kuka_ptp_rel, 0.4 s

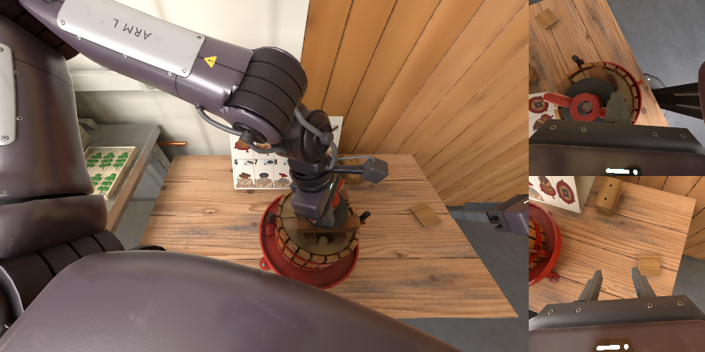R joints 126 94 -121 102 -70 14 -119, 469 -434 944, 38 32 -87, 64 -77 0, 50. L joints 127 28 -103 130 -42 25 -77, 295 -67 1031, -10 -44 -89, -98 22 0, 0. Torso joints 681. Base. Camera 123 18 1382, 56 17 -81, 29 -96 0

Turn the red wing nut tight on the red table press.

R: PTP_REL {A1 0.05, A2 -0.06, A3 0.06, A4 0.30, A5 -0.05, A6 -0.16, A7 0.31}
L: PTP_REL {A1 0.11, A2 1.98, A3 -0.37, A4 1.43, A5 -0.22, A6 0.01, A7 -0.73}
SET_base({forward 0.1, left -0.1, turn_left -0.06})
